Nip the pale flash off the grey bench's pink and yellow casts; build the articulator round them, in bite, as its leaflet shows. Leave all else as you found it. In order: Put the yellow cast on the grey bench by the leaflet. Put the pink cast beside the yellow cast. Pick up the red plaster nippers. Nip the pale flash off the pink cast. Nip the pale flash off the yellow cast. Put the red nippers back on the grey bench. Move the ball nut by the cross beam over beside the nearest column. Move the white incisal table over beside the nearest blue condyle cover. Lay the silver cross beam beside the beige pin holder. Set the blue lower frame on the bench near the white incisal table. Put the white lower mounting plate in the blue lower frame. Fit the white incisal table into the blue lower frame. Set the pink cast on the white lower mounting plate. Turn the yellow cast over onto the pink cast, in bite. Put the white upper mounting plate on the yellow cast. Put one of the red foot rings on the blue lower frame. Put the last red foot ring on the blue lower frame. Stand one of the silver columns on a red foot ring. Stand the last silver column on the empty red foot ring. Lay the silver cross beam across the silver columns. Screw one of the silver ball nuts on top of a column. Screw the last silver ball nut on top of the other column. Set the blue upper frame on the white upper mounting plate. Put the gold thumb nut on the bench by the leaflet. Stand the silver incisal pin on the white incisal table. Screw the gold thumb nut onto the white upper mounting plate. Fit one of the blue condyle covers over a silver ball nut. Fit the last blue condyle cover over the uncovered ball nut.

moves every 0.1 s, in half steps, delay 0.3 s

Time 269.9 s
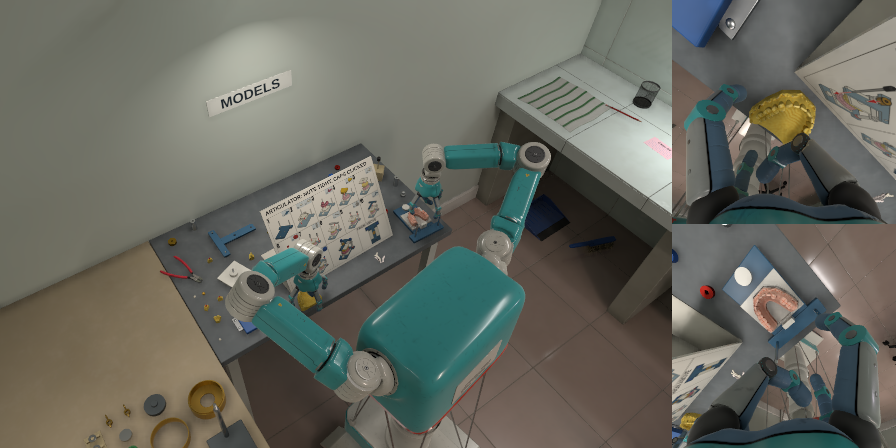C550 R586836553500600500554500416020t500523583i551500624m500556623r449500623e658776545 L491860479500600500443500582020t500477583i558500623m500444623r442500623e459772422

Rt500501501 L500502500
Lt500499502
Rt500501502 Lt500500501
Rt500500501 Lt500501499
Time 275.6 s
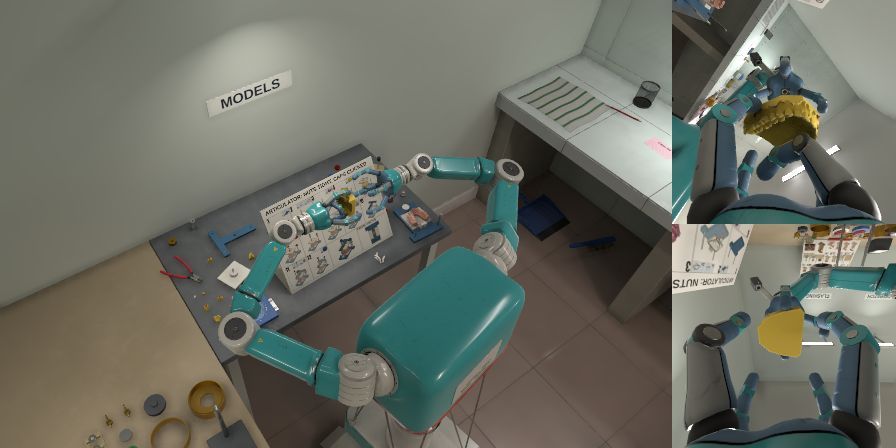C550 R530787520417500445539429441094t500446623i553500624m500554623r446500624e646802554 L519787512584500555445500584020t500477585i540500624m500444623r460500624e450806416

R475498484e464520508
R475498484500498500500e467516507
R477496483e468510505
R482496483e473508504
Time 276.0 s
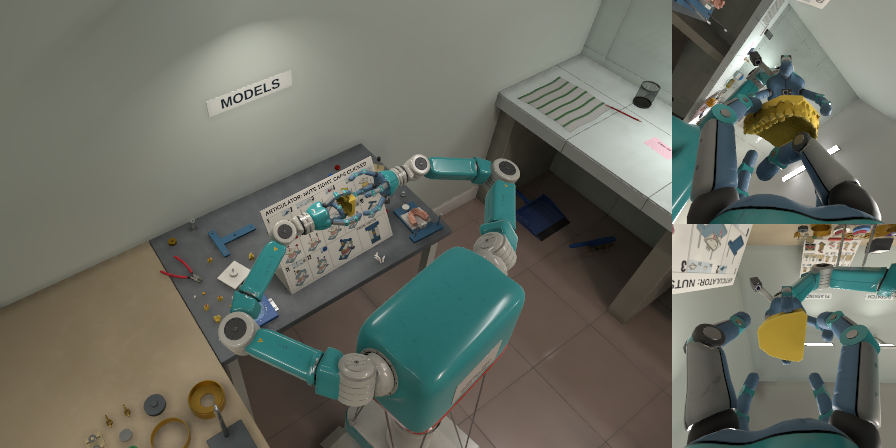C550 R527787518417500444540430441094t500446623i553500624m500554623r446500624e642804555 L519787511584500555445500584019t500477585i540500624m500444623r460500624e450806416

R484496487e480504503
R491498491e486504501
R495498493e488506501
hold
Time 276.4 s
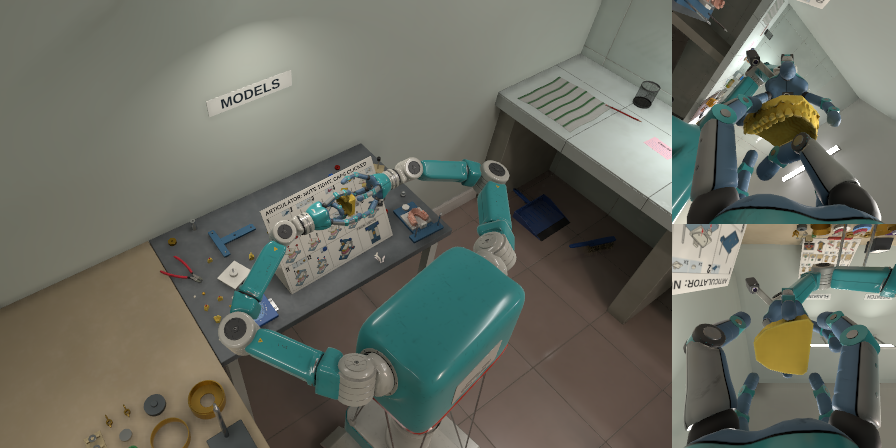C550 R522787515418500443540429442094t500446623i553500624m500554623r446500624e635806556 L519787511584500555445500584020t500477585i540500624m500444623r460500624e450806416

hold
hold
Rt500506500i496500500m500496500r504500500
hold
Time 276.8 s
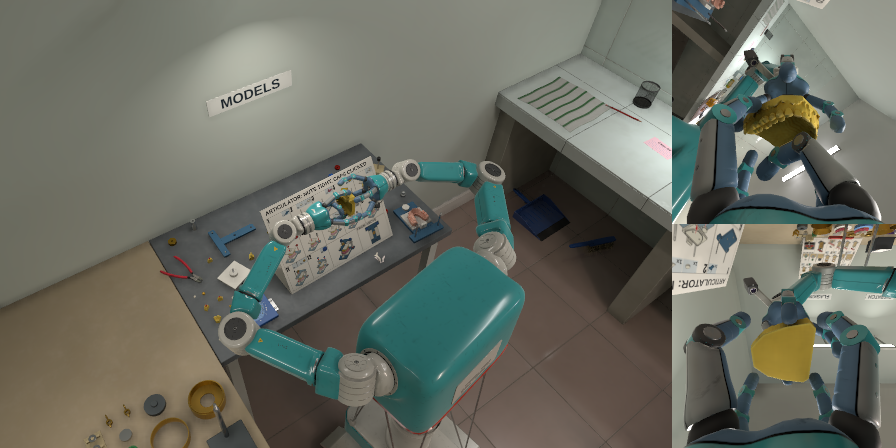C550 R520787514418500443540429442094t500446623i553500624m500554623r446500624e633807556 L519787511584500555445500584019t500477585i540500624m500444623r460500624e450806416

Rm500496500
Ri496500500m500495500r504500500
Ri496500500r504500500
Rt500501500i496500500m500495500r504500500
Rt500502500i501500500m500501500r504500500
Rt500503500r505500500
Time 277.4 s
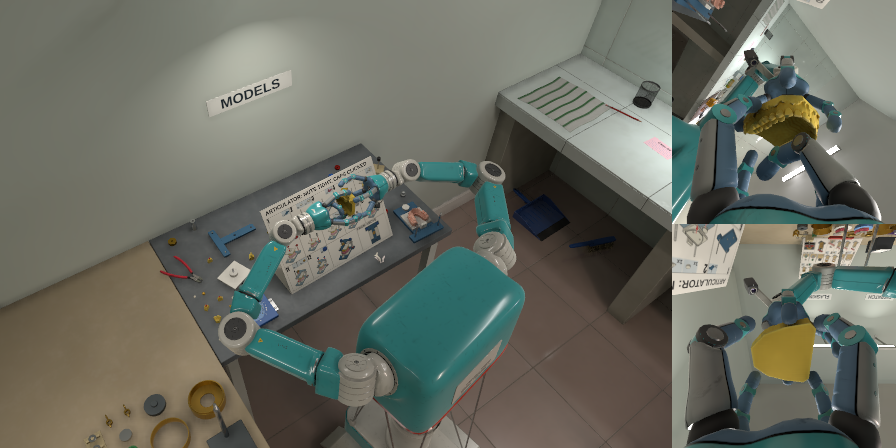C550 R520787514418500443540429442084t500452623i549500624m500549623r451500624e633807556 L519787512584500555445500584019t500477585i540500624m500444623r460500624e450806416

Rt500503500
Rt500504500r505500500
Rt500505500r505500500
Rt500505500r505500500
Rt500505500i501500500r505500500
Rt500505500r505500500
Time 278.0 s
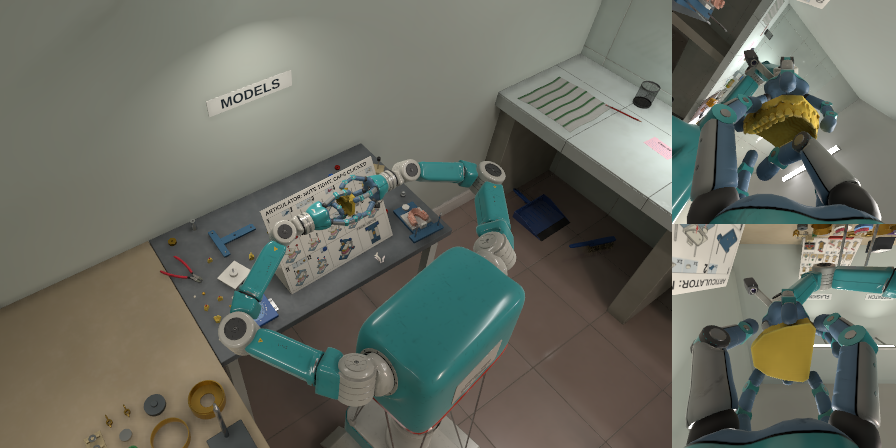C550 R520787514418500443540429442079t500457623i550500624m500550623r459500624e633807556 L519787512584500555445500584020t500477585i540500624m500444623r460500624e450806416

Rt500505500r502500500
Rt500501500m500499500
Rt500506499i491500500m500490500r510500498
Rt500511497i482500498m500481498r518500495
Rt500515496i477500497m500477497r523500493
Ri479500497r522500493
Ri480500497
hold
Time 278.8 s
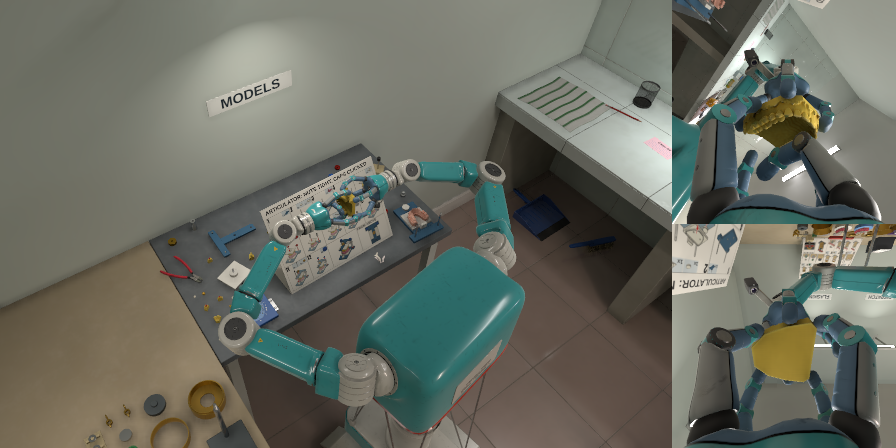C550 R520787514418500443540430442072t500463623i549500624m500548623r463500623e633807556 L519787511584500555445500584019t500477585i540500624m500444623r460500624e450806416

hold
Li513500500r487500500
hold
Li513500500r487500500
Li509500499r491500499
Li503500499r497500499
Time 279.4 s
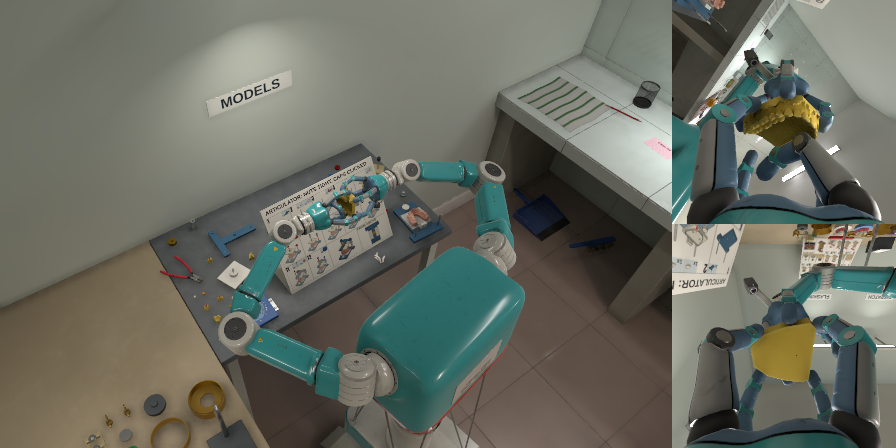C550 R520787514418500443540430442071t500463623i547500623m500547623r463500623e633807556 L519787512584500555445500584019t500477585i542500624m500444623r459500624e450806416

Lt500500499i500500499
Rm499480497 Li498500499r501500500
Rm499480497
Rm498480497 Lr501500500
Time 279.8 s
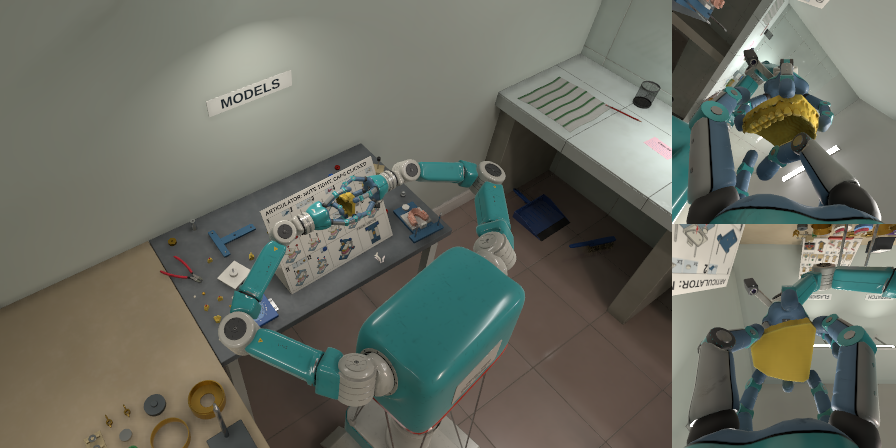C550 R520787514418500443540429442071t500463623i547500623m500547623r463500623e633807556 L519787511584500555445500584020t500477585i554500624m500444623r446500623e450806416

Rm498480497 Lt500500501
Rm498480497
Ri481499497m498480497 Lt500500498
Ri481499497m498480497r522499493 L499498497
Ri481499497m498480497r522499493 L488498489
R503496499i481499497m498480497r522499493 L471496478
R514496508i481499497m498480497r522499493 L453500465
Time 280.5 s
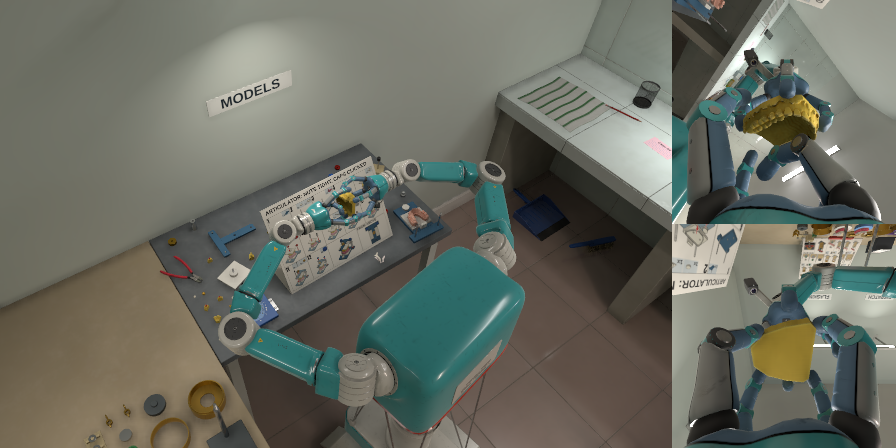C550 R520787514418500443540429442071t500463623i547500623m500547623r463500623e633807556 L519787511584500555445500584020t500477585i553500623m500444623r447500623e450806416

R531500519i481499497m498480497r522499493e526528494 L436508459t500500501
R547510530i481499497m497480497r522499493e536550488 L428520461499500506500
R558522536501500498500t500515496i481499498m497480497r522499494e548550483 L425532466496500512500t500500502
R561532539506500489500i481499498m497480497r522499494e555526482 L430536469491502520500t500500502
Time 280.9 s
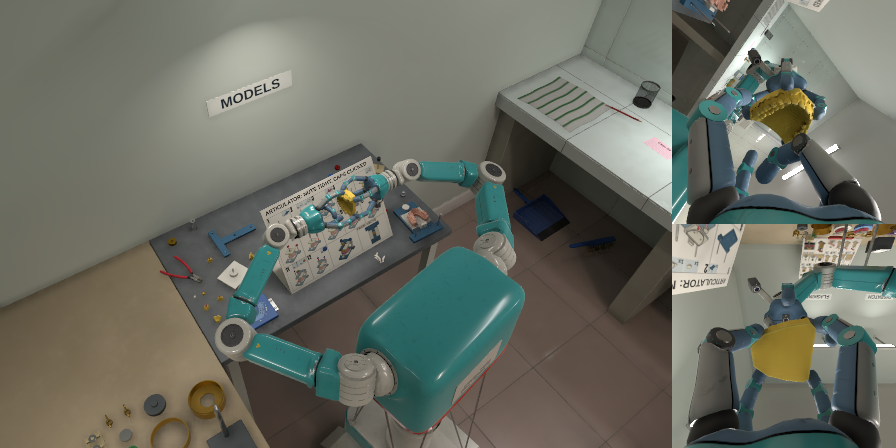C550 R522787515418500443540430442071t500463623i547500623m500547623r463500623e636810556 L511788506583500555445500583020t500477582i553500623m500444623r447500623e447808408

R559536538512500482500i481499498m497480497r522499494e551504485 L437534473486502531500t500500501
R553538537519500474500i481499497m497480497r522499493 L441532475485502537500t500500498
R549538535522500467500i481498497m497480497r522499493 L442532478484502539500
R548538533523500465500i481498497m497480497r522499493 L442532478482502538500t500501498
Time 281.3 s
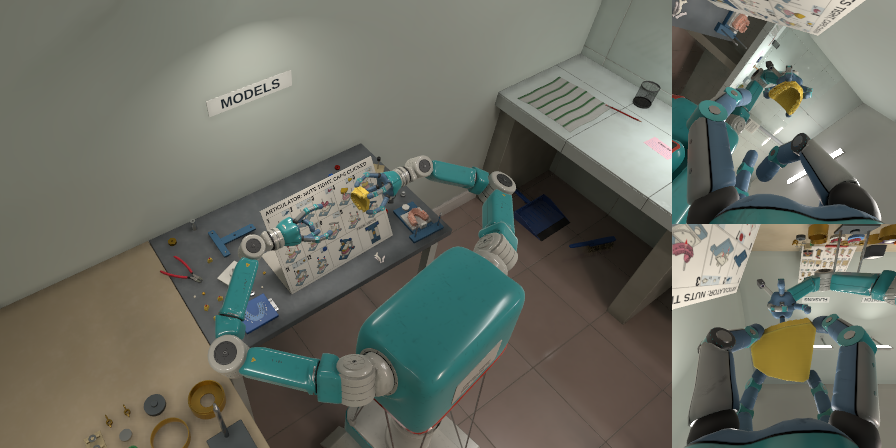C550 R532792523417504444538429440071t500463623i547500623m500547623r463500623e644816553 L497794500583509555445498584020t500477585i553500623m500444623r447500623e445807400

R548538533523500465500i481498498m497480497r522499494 L442532478483502536500
R547538535523500465500i481498498m496480497r522499494 L443532479485502537500
R546538534523500465500i481498497m496480497r522499493e517452493 L443532479485504537500t500500501
R546540532524500463500i481498497m496480497r522499493 L443534479483504536500
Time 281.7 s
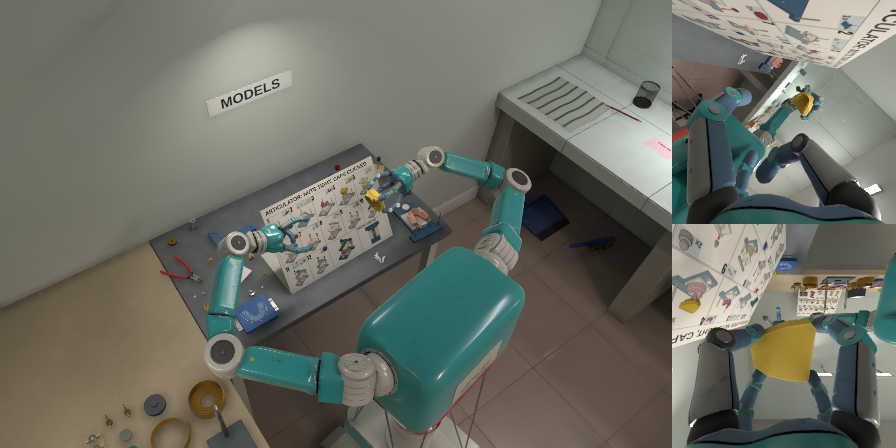C550 R543802531421531447522433429071t500463623i547500623m500547623r463500623e654808551 L483803495577538551448494585020t500477583i553500623m500444623r447500623e444798397

R546540532524500463500i481498497m496480497r522499493 L443534479481504535500t500499502
R546540532523500465500i481498497m496480497r522498493 L443534479482506538500
R546540532523500465500i482498498m496480497r522498493 L445536480482506538500
R546540532523500465500i482498498m496480497r522498493 L445536480481506535500t500500498
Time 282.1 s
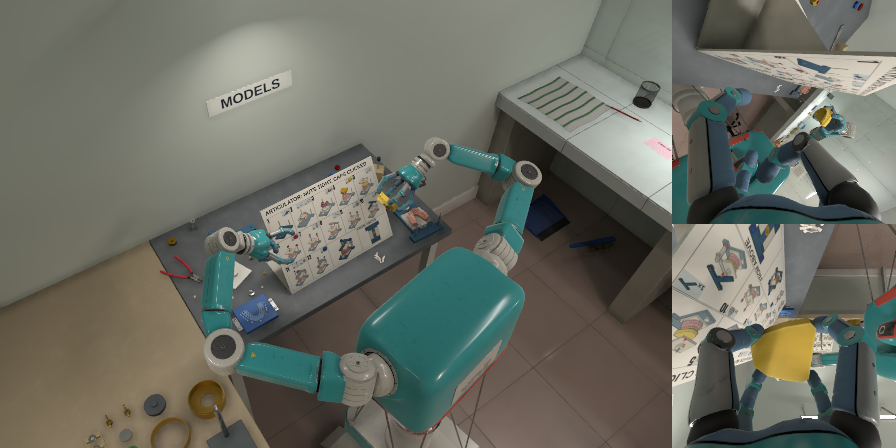C550 R554812539433560455505443418071t500463623i547500623m500547623r463500623e658799549 L470812491565563543452490587020t500477583i553500623m500444623r447500623e445792397

R544540533523500465500i482498498m496480497r522498493 L443536479481506535500t500501498
R544542533523500465500i482498498m496480497r522498493 L444536481481506535500
R545544531523500465500t500515495i482498498m496480497r522498493 L444536481481506535500
R543542530523500465500i482498498m496480497r522498493 L445536480479506534500e507484517
